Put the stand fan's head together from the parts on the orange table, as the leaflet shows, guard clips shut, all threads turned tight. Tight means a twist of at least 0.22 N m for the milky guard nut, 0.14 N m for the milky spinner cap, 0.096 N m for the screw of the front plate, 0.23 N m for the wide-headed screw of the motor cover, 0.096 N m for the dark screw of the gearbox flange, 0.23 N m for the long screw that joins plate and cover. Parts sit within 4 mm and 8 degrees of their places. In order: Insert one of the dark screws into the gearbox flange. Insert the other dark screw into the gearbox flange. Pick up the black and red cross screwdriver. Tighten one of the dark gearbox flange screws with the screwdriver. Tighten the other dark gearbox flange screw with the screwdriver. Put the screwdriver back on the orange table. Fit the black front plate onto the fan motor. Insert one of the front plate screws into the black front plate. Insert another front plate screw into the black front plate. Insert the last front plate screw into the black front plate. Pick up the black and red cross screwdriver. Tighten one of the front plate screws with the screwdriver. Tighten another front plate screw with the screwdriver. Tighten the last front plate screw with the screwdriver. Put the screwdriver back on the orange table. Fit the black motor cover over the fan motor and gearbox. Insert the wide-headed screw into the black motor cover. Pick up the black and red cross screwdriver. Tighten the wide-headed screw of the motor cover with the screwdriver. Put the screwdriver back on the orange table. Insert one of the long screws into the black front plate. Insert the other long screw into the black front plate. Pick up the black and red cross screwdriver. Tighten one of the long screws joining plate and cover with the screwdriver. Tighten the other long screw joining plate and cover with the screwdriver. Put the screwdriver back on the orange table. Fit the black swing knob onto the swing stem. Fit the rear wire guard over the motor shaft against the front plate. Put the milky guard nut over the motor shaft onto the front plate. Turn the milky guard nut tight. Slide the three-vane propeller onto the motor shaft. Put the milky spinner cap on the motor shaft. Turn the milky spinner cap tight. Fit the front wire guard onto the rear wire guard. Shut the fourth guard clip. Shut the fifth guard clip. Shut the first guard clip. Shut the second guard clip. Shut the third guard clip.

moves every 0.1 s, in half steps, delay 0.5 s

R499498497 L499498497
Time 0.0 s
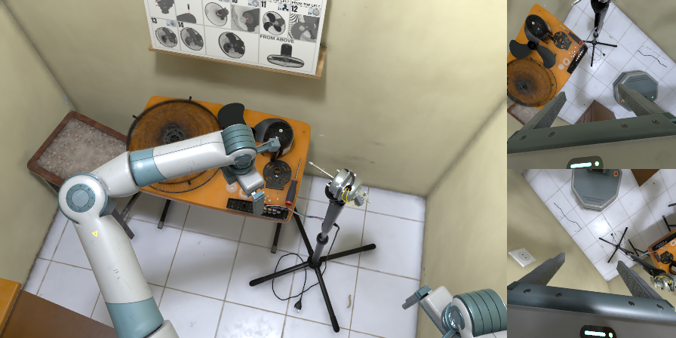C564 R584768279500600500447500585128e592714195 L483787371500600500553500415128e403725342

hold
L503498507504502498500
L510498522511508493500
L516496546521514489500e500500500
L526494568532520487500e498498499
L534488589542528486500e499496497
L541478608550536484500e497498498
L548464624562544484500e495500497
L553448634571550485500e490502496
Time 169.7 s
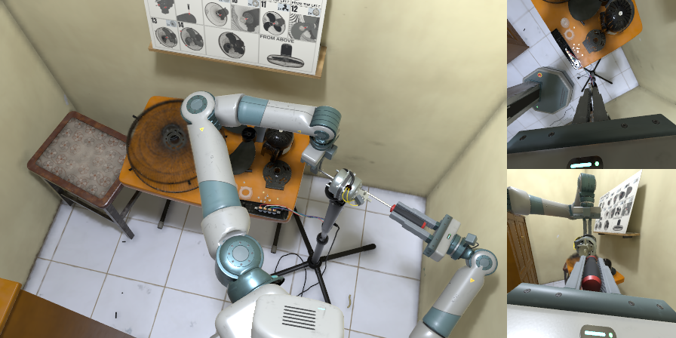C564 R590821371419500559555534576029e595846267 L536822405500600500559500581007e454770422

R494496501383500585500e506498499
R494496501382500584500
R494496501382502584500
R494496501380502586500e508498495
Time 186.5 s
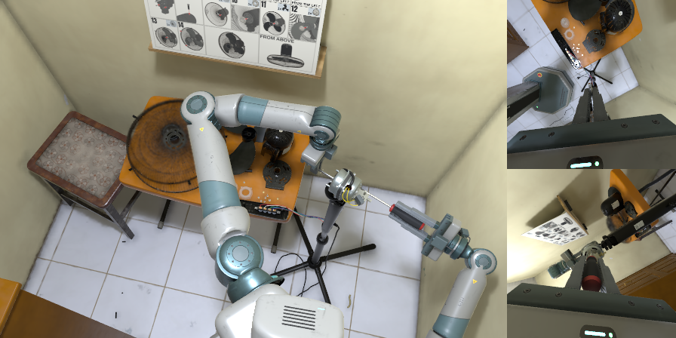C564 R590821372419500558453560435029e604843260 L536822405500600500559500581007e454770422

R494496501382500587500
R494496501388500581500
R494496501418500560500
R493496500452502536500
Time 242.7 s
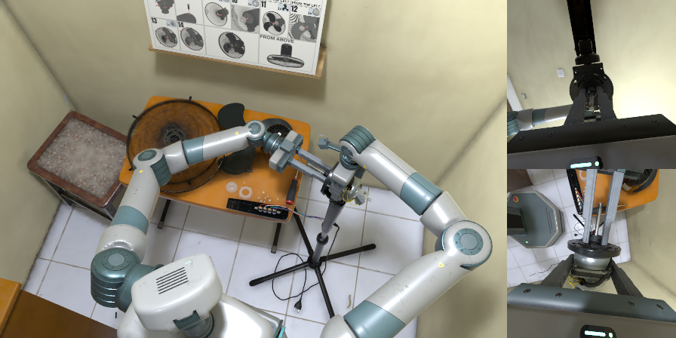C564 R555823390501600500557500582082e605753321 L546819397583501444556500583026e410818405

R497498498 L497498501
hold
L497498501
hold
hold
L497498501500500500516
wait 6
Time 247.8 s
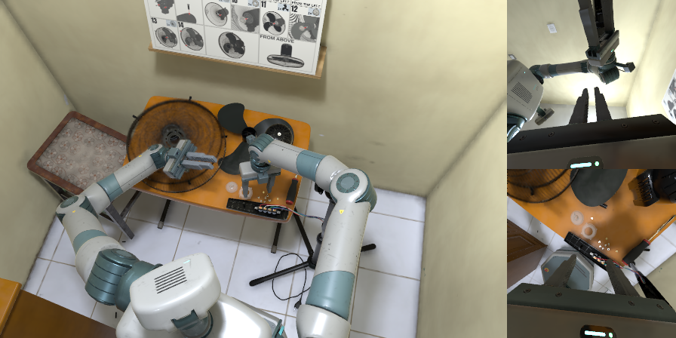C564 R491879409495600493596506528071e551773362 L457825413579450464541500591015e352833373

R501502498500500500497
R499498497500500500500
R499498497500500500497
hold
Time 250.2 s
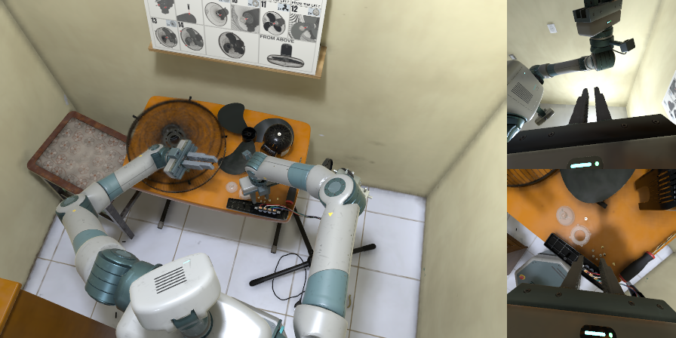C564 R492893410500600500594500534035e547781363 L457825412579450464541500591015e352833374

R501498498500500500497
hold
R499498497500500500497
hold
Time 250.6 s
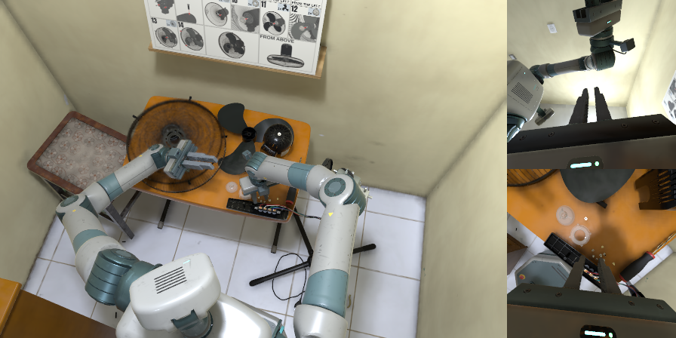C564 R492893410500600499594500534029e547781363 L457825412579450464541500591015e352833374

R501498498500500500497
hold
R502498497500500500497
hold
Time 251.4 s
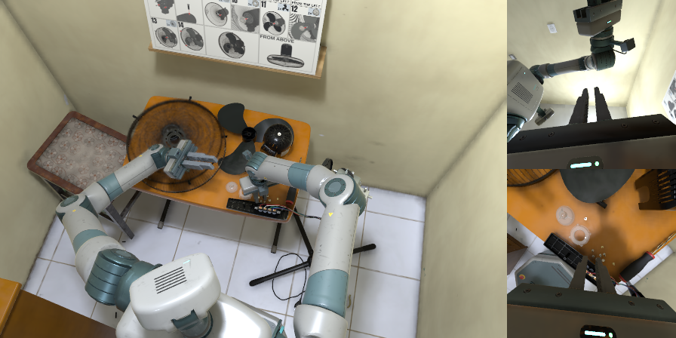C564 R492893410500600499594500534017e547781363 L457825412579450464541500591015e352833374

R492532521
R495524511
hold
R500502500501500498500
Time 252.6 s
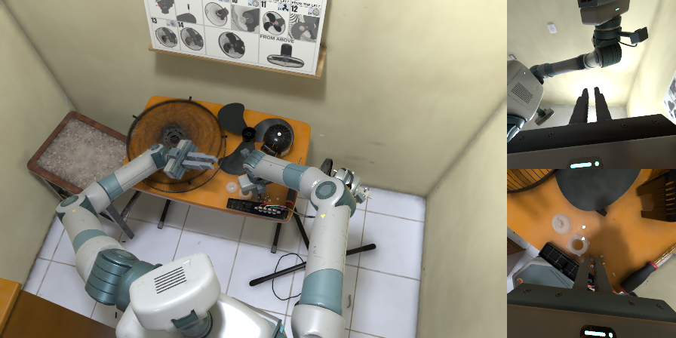C564 R491899415500600500594500534012e542787363 L457825412579450464541500591015e352833374

hold
R499506497
R502512497
R502512497
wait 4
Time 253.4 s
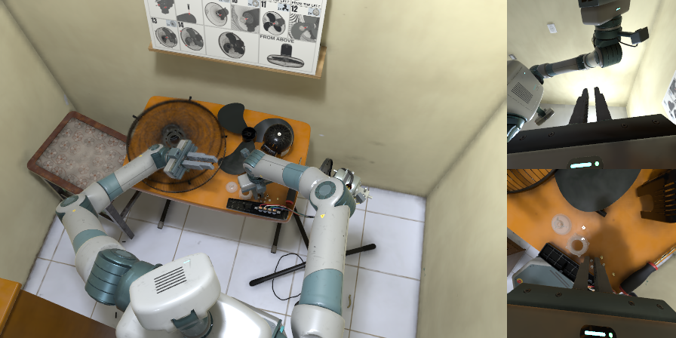C564 R491899415500600500594500534012e541788363 L457825412579450464541500591015e352833374

R499504497
R499508497
R500512496
R502512497
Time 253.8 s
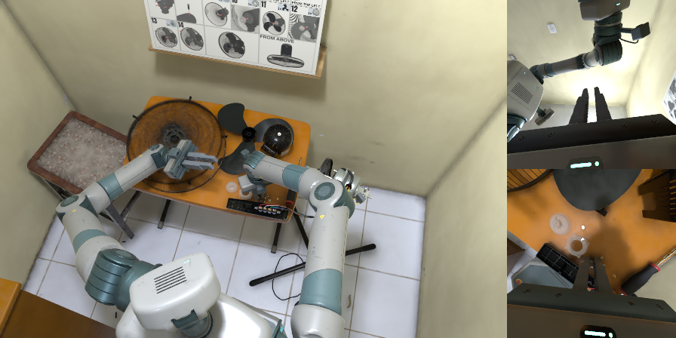C564 R491901415500600500594500534012e541788363 L457825412579450464541500591015e352833374

R502510497
hold
hold
R503506499
R503500499
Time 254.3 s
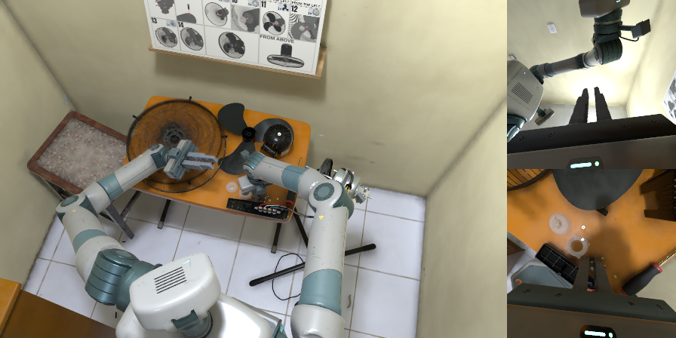C564 R491902415500600500594500534012e541789363 L457825412579450464541500591015e352833374

R503494499
R503488499
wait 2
R501494498
hold
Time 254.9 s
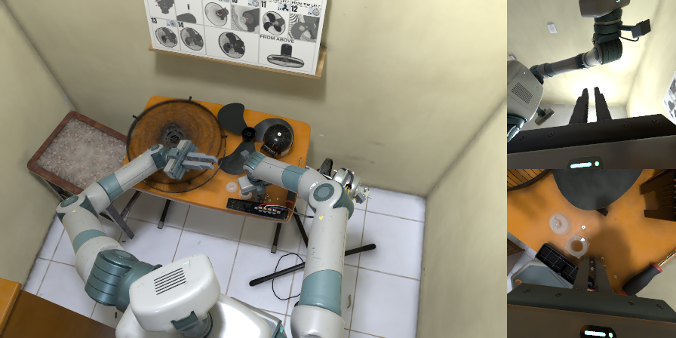C564 R491902415500600500594500534012e541789363 L457825412579450464541500591015e352833374

hold
hold
R499498497
hold
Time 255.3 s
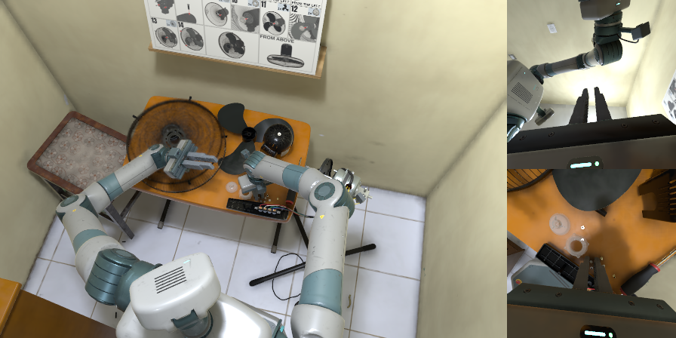C564 R491901415500600500594500534012e541788363 L457825412579450464541500591015e352833374

hold
R499498497
hold
hold
R499496497
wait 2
R499498497
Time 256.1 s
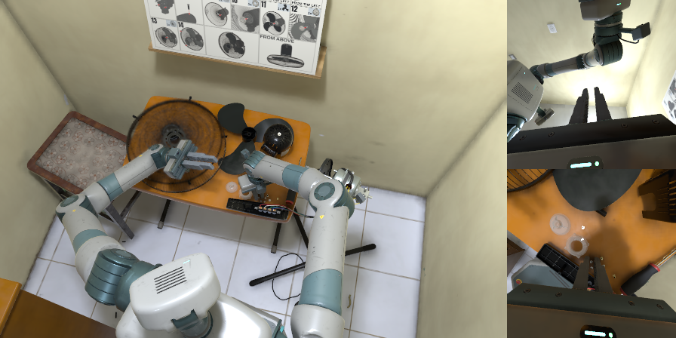C564 R491901415500600500594500534012e541788363 L457825412579450464541500591015e352833374

hold
hold
R501498498500500500497
hold
R501498498500500500497
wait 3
R502498497502500501497
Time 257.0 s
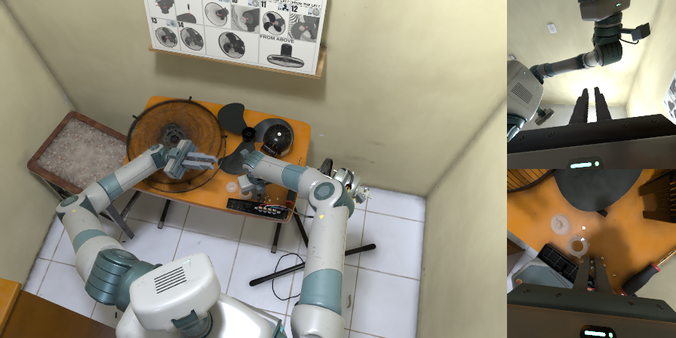C564 R490901415500600500594500534008e541788363 L457825412579450464541500591015e352833374

hold
hold
hold
R499498497
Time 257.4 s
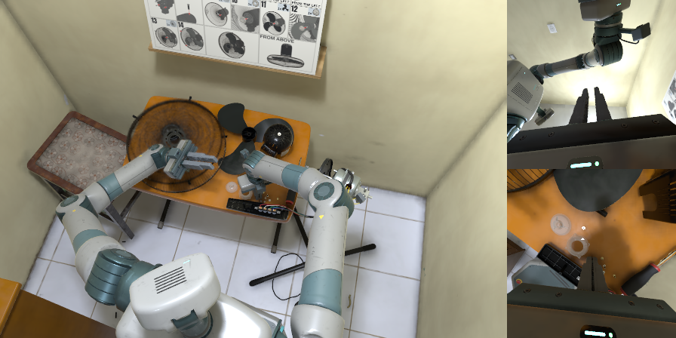C564 R490901415500600500594500534002e541788363 L457825412579450464541500591015e352833374

hold
hold
R499470497
R499440497499498502500
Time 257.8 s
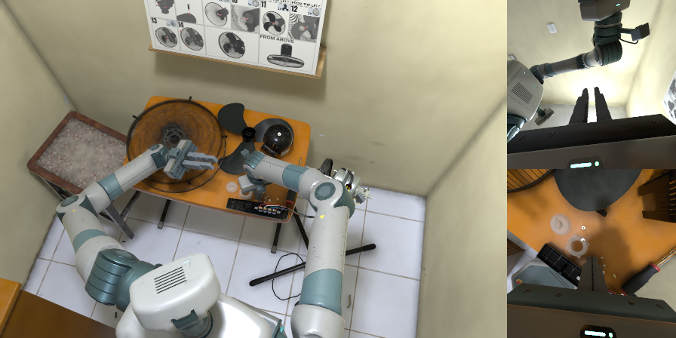C564 R490901415500600500594500534001e542788363 L457825412579450464541500591015e352833374

R498404496502490508500
R493382493507480516500
R486364484512466526500
R480352478517454537500
R478344475523448543500e626432453
R479340473528446546500
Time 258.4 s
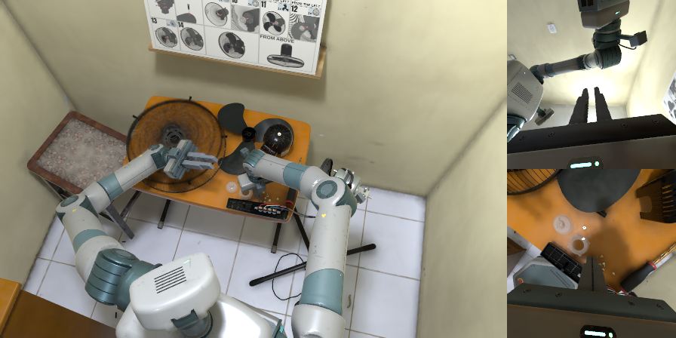C564 R490894415499600500593501536001e544783363 L457825413579450464541500591015e352833374

R483336471534450547500
R487336468539452548500
R491336466541458547500
R496338465544464546500e621498408 L504496498
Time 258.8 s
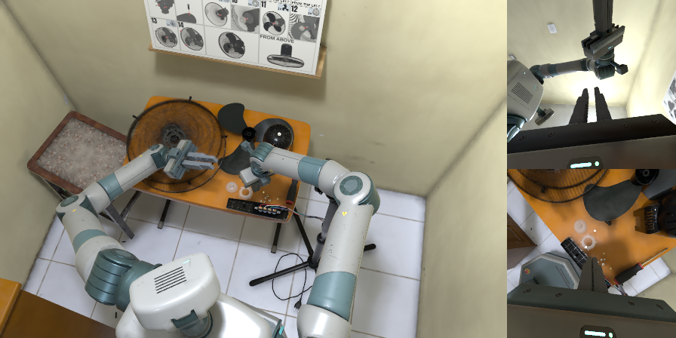C564 R488872413482598506583511555001e560771359 L457825412579450464541500591015e352833374

R503340464546472547500e615508402 L515488491
R509344463546476547500 L531478484
R513346464548482549500 L543470477
R512354465547486546500 L548468476
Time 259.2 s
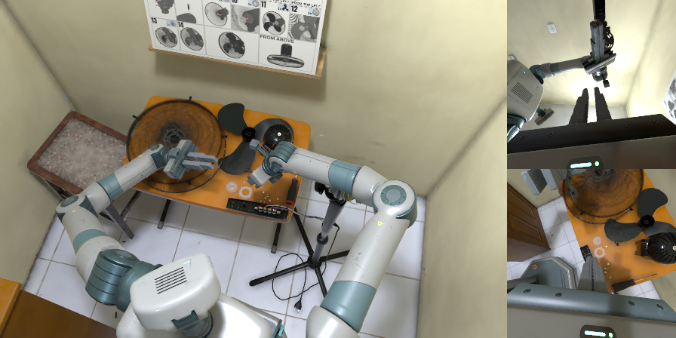C564 R485847408456588517562516577001e580765347 L457825412579450464541500591015e352833374

R492396479538490538500 L551468475
R470442495526494526500 L551468475e516500508
R466480505514496516500 L550468477
R475494506 L550468477
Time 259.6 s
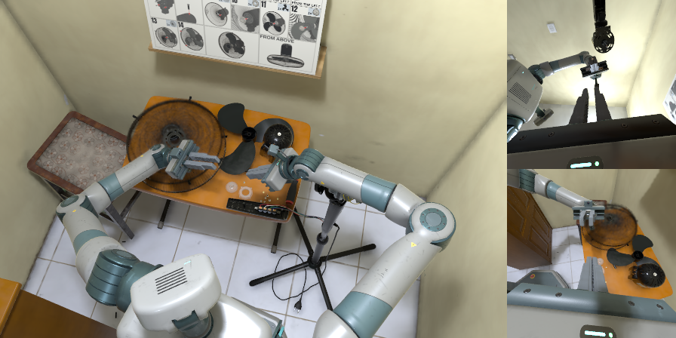C564 R485823403433569528546509588001e598766332 L461822411579450464541500591015e352833374

L548466476
L548466476500500500500
L536474480
hold
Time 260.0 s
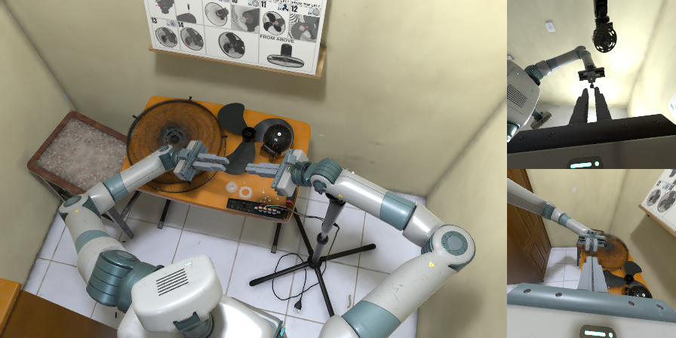C564 R483810401422551536542501591001e603771325 L469817407579450464541500591015e354834375

hold
hold
hold
L509494494
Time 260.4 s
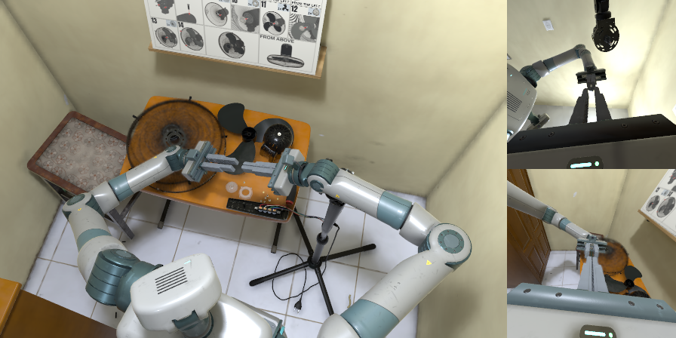C564 R482810402421550536541500591001e603773326 L476813404579450464541500591015e357834376

L518492490
L525488487499502502500
L527488486
hold
L511494493
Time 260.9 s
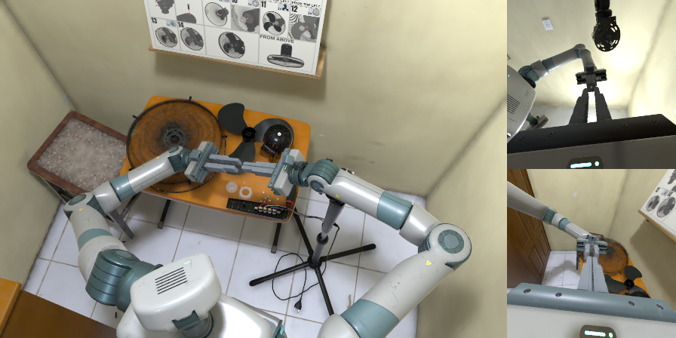C564 R482810402421550536541501591001e603773326 L477812403579450464541500591015e357835376

hold
hold
hold
L503494495
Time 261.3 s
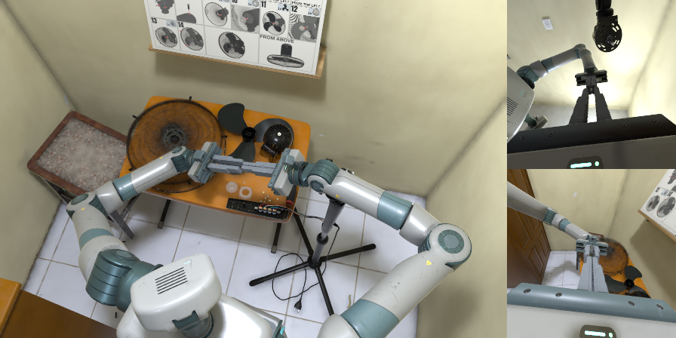C564 R482810402421550536541501591001e603773326 L481811402579450464542501591015e359835377

L507492493
L510490492
L513490491
hold
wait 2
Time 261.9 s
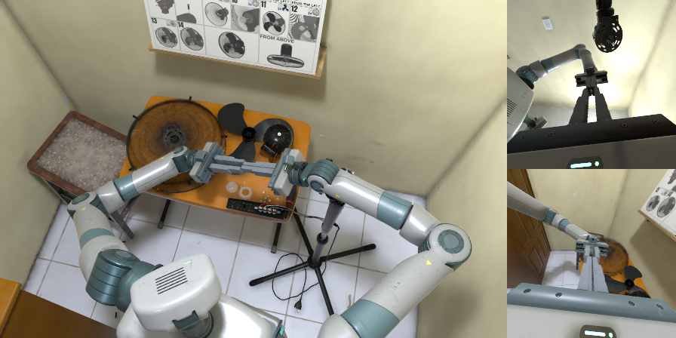C564 R482810402421550536541501591001e603773326 L482810402579450464542501591015e359835377

hold
L503496495
L499498497
L497500498
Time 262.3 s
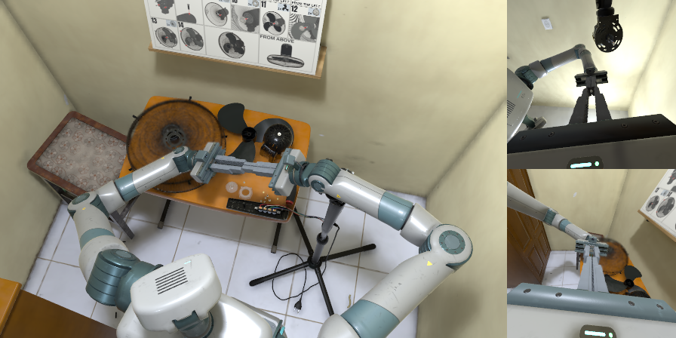C564 R482810401421550536541501591001e603773325 L482810401579450464542501591015e359836377

L494502499
L494502499
hold
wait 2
L501498498
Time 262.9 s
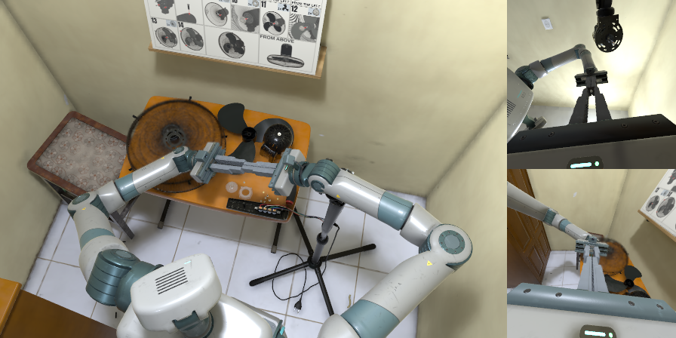C564 R482810402421550536541501591001e603773326 L482810401579450464542501591015e359836377

hold
hold
L499498497
hold
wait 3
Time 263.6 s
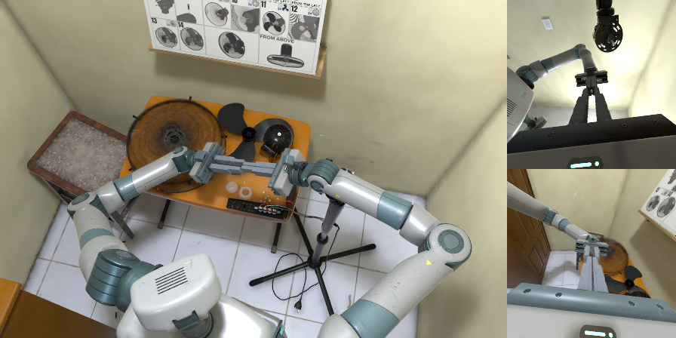C564 R482810402421550536541501591001e603773326 L481810402579450464542501591015e359836377

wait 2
L499500497500500500496
hold
L501498498500500500497
L501498498
L501498498500500500497
hold
L499498497
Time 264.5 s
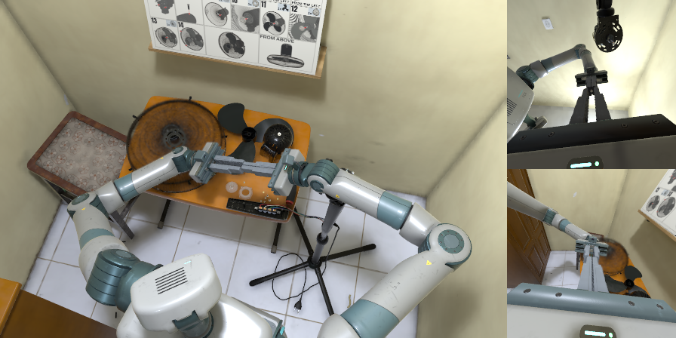C564 R482810402421550536541501591001e603773326 L481810402579450464542501591011e359836376

L499498497500500500506
hold
hold
hold
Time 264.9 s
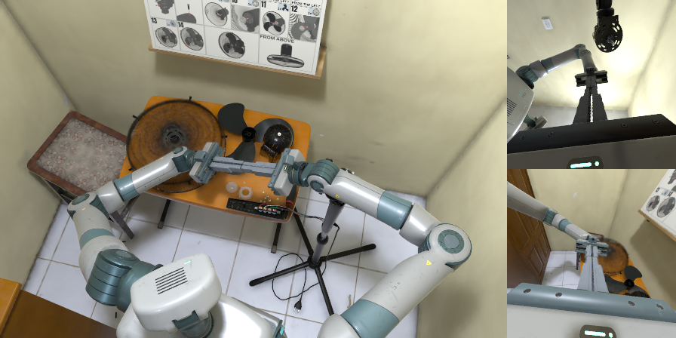C564 R482810402421550536541501591001e603773326 L481810402579450464542501591005e359836376

hold
R499498497501500498512
hold
hold
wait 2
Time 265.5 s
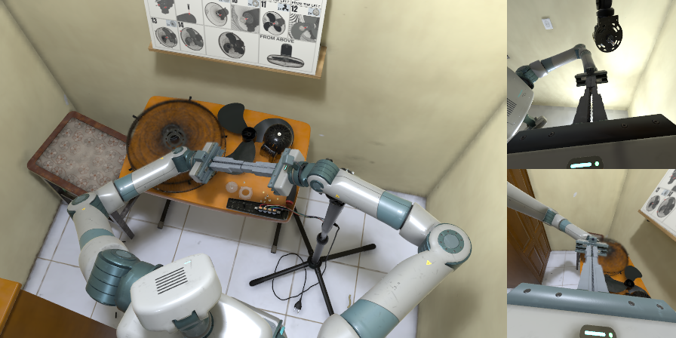C564 R482810402421550536541501591001e603773326 L481810402579450464542501591005e359836376

hold
R525484487
R544472478
R544472478
hold
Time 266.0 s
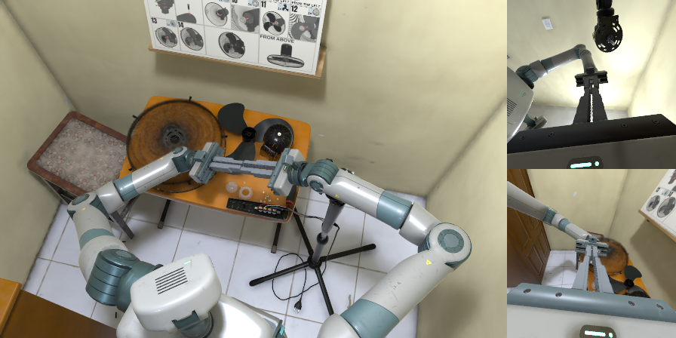C564 R482810402421550536541500591013e603772326 L481810402579450464542501591005e359836376

hold
hold
hold
hold
R544494490493502484525 L545504493530494497500e536500525
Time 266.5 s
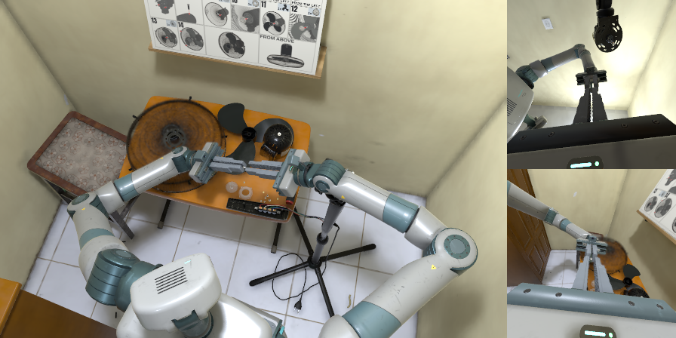C564 R487807399421550536541500591013e606772321 L481810402579450464542501591005e359836376

R586492483486504465540 L587512488559488497500
R621488479480504452538 L624518486583484495500
R637488477477506446534e511398471 L639522485595482495500
R641488477474508444500e502396478 L642522485598484495500
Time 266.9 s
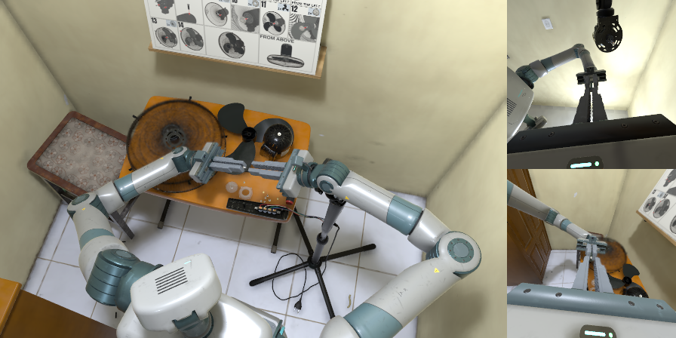C564 R487807399421550536541500591013e606772321 L481811402579450464542501591005e359836376

R641486477472508443516e493396484 L639522485599486493500
R642484480471510444500 L638522487600490491500
R641482482471510444508 L635524488598492490500
R640482484469512443500 L627520485584494491500
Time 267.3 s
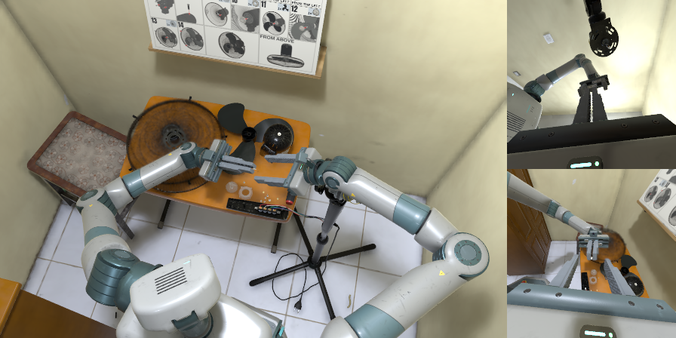C564 R500806397432565533543499590078e609760316 L494813400580460455536473589005e372836384

R638480483468512445500 L611516480566496492500e590472537
R635480483467514444500 L576508484543498496500e561478524
R630486484467514447500
R602512488473512457500
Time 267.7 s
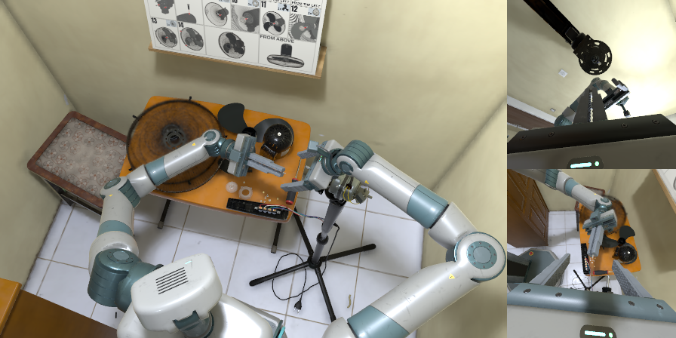C564 R522804394455586524547499588112e608745313 L516816398582483445528429565005e390833393

R569538491481508469500 L502498497
R538540493e487504520
hold
R507510497
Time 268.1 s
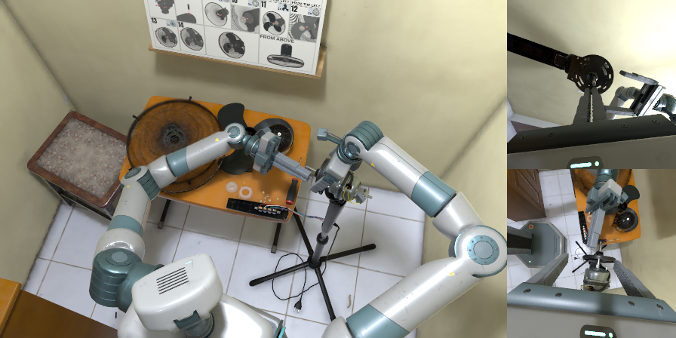C564 R544801392483598510552500585112e604734315 L533819396583499444524410537005e401830397

hold
hold
hold
hold
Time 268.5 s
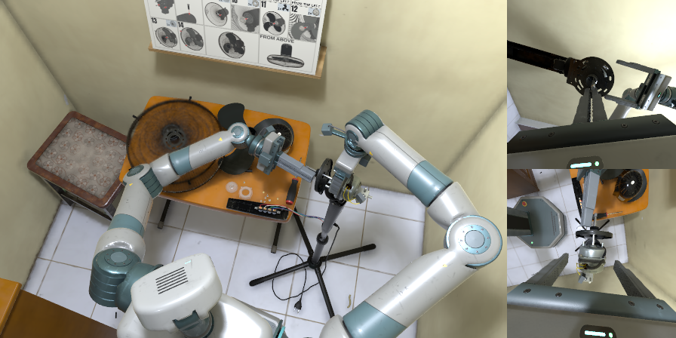C564 R555806390499600500556500583112e602733318 L533819396583500444524409535005e401830397

hold
R498498499
L497500498
hold
hold
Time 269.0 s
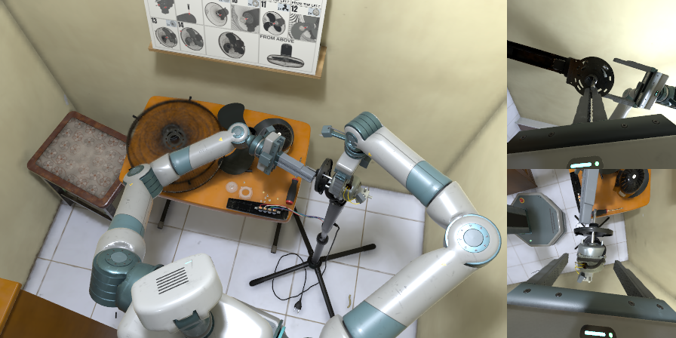C564 R556807390500600500556500583112e601733318 L533819396583500444524409535005e401830397

L498498499
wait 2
R484498507500498500504 L478498510
R470500514500498500508 L456498522
R458500521500496500500 L437498534
R453500523500496500503 L432498540
R453500523500494500500 L444500548
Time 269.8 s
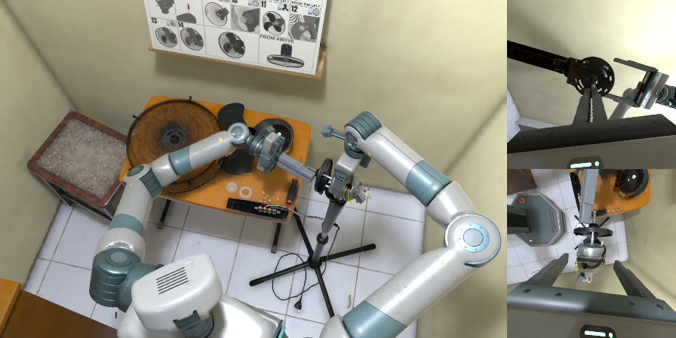C564 R556807391500600500556500583112e601733318 L533819396583500444524409535005e401830397

R455502524500494500503 L463502555
R456502522500494500500 L488506561
R458502521 L505506560
R469500516500496500500 L509504543
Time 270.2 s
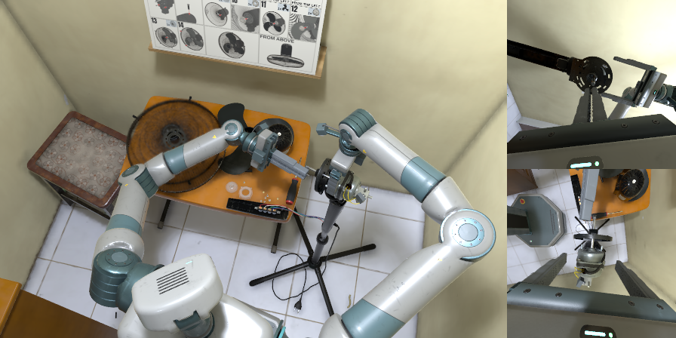C564 R551807393500600500555500584123e598733323 L526819400583500444524409535005e395829397

hold
L502500508
hold
L501498498
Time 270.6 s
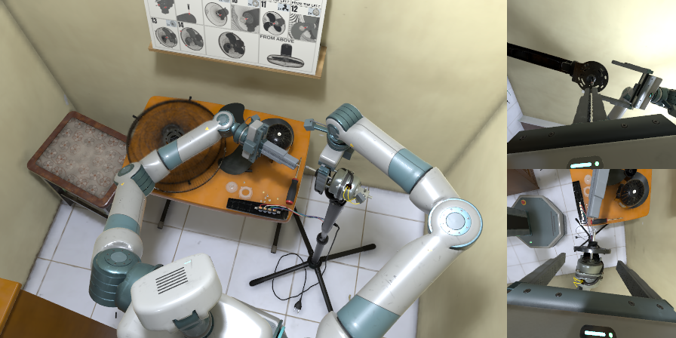C564 R544808397500600500552500585126e593734328 L522820410583500444524409535005e397827398

R499498497
hold
hold
hold
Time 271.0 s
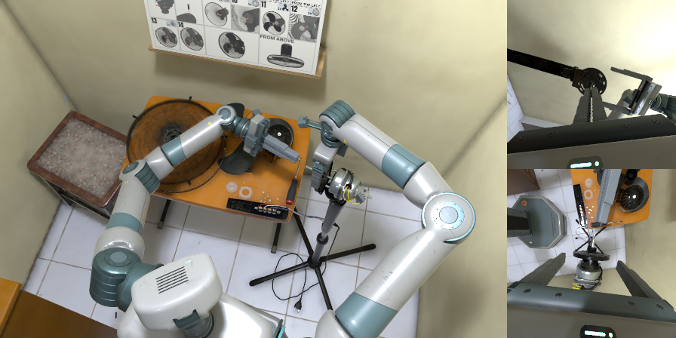C564 R541808399500600500551500586126e592734330 L522821413583500444524409535005e399827399

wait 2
R502518497500498500500
R503540495500494500500
R503558495e504528509
R502564497
R501564498
R499560497
